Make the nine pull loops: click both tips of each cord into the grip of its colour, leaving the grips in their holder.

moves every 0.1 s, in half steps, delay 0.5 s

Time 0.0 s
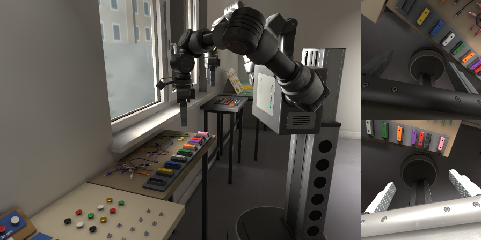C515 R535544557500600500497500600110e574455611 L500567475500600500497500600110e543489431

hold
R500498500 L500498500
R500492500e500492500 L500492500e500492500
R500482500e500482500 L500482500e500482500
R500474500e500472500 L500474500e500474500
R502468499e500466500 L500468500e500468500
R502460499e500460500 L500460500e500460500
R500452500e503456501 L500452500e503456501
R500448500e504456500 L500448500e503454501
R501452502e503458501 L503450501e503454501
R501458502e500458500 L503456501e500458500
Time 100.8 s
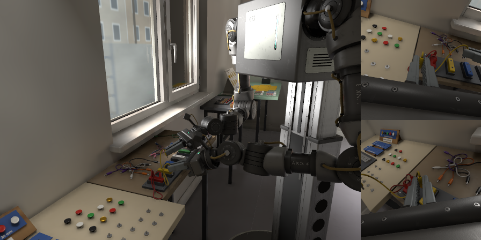C515 R480599472411534470469500595008e577574543 L486596435413535536538500592009e599567374

R498520501499504503500
R500518500
R500516500
R500514500
R500508500
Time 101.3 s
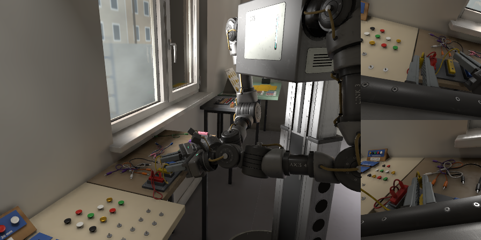C515 R476607473402515487487500599008e577574529 L486596435413535536539500592009e599567374

hold
hold
R500512500
R500520500
R500526500
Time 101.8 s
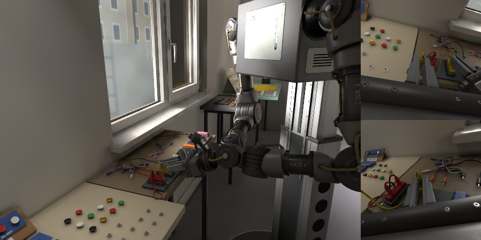C515 R476610473402513488488500599008e576574527 L486596435413534536539500592009e599567374

R500528500
R500524500
hold
hold
R498512501
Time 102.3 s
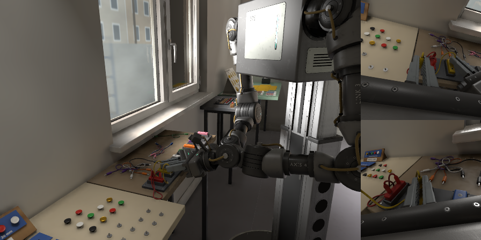C515 R476612473401512488488500599008e575574526 L486596435413534536539500592009e599567374

R498504501503498492514
R500502500
R500502500500500496500
hold
R503498501
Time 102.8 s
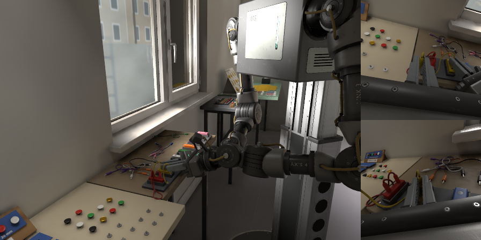C515 R476612473401510489489500599008e575574526 L486596435413534536539500592009e599567374

R512496501
R521490503501500497500
R526468503501500488500
R524448504503498479500e524498533 L502500504501502502500
R512442503507494472500 L501504517504506503500
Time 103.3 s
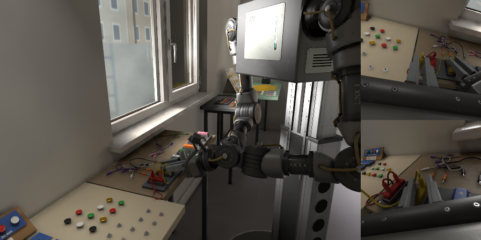C515 R476612473402514488488500599022e576574527 L486596435413535536539500592009e599567374

R499454503508490470500 L502508537504510505500
R490474502510484469500 L502514565506514508500
R486492504512480470500 L503518587507512510500
R487500506512478470500 L503520596507502514500
R489504505511478471500 L502522594505490515500
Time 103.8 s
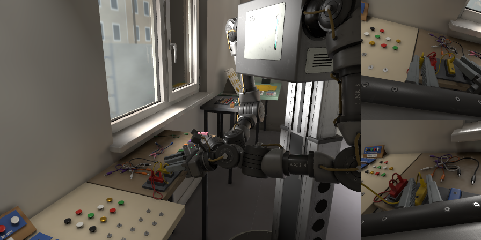C515 R481604474404525488487500599022e581574533 L486596436414534537540500592009e598567374

R489504505508478470500 L492526587504486514500
R489504505508480470500 L484530578504488514500
R488502503507480468500 L482528552502492510500
R487502506507482468500 L489526527502496504500
R489502510512486468500 L496524511
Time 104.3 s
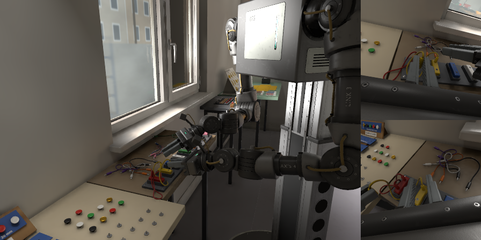C515 R479600475418552477470495595022e575575539 L486600456413523545546499589009e597573391

R489502510514490469500 L499520503
R488500512519494469500 L501516497
R489500514521498470500 L499514498
R489500510514500482500 L500510500
hold
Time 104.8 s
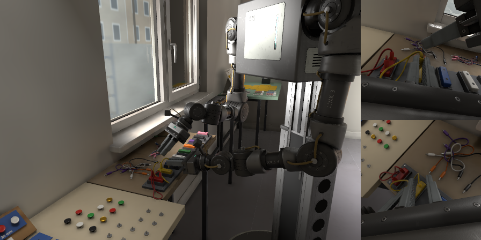C515 R475600477441575469453499588022e562575544 L483607471409514538539500592009e594575409

hold
R500498500500500500500
hold
L500508500
L500514500
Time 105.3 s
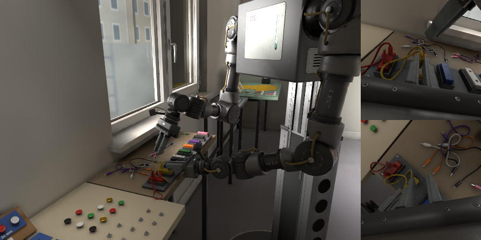C515 R473601479460589479450498586022e552574538 L483610471409513538539500592009e593575410

L500522500
L500526500
L500530500
L500530500497502495500
hold
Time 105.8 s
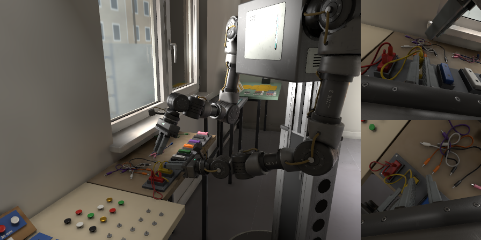C515 R473600479460589479450498586022e551574538 L483610471408513538538500592009e593575410

L500522500
hold
hold
L500512500e496500491
L500504500497500495513
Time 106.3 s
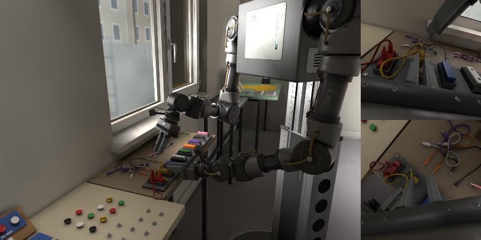C515 R473600479460589479450498586022e551574538 L483612471408511538539500592009e592575411

L500502500
R500500500
hold
L502500499
R498500501503498496500 L511496495499500498500
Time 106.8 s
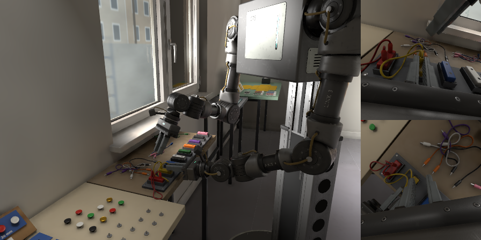C515 R473600479460589479450498586022e551574538 L483612471408512538539500592009e592575410

R495500503505498491500 L520490491498500496500
R493500503508498485500 L524468489497500488500
R494500505509498481500 L521448488491500480500
R494498505507498486500 L513442481485498476500
R497500504505498491500 L503452468478496477500
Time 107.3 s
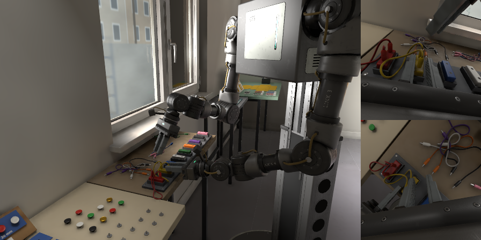C515 R473600479460589479449498586022e551574537 L483612471409513538539500592022e593575409

R497500504 L498474453471492480500
L496492440467492482500
L495504432466492483500
L495504427466492483500
L495504427467494480500e478496482
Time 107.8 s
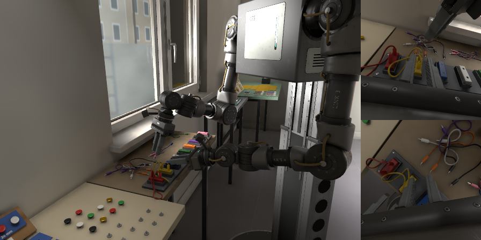C515 R471600480472595484447499585022e546573531 L488601466411530535538502593022e598575401

L495502427467496478500e469494477
L497502427469498477500
L498504426470500474500
L498502426472502473500
L498502424474504472500
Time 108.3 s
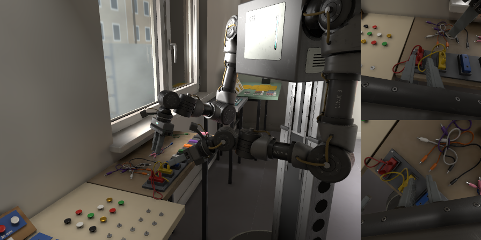C515 R471600481473595484447499585022e546573531 L487600449417553517534524591022e596574397

L497502422477506469500
L497500422478506468500
L499500421482508466500
L499500423485508467500
L503502437489508472500
